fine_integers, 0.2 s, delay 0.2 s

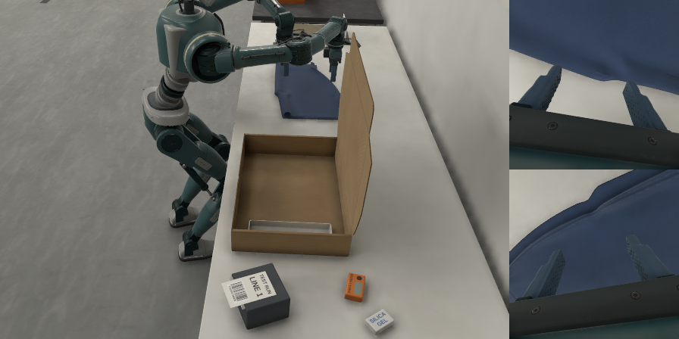R 579 -150 904, 1 -1 -100, -38 -92 1, 79. L 402 -56 914, 7 5 -100, -22 -97 -6, 79. Base. Camera -309 -1775 1811, 25 75 -61, 95 -32 1
57921,-15046,90371,30702,-6081,125,7875,40243,-5629,91356,-30645,3484,-980,7940,0,0,0

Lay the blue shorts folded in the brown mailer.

57814,-15003,90011,30704,-6075,120,7876,39650,-7375,90484,-30817,5930,-107,7940,1,-3,0
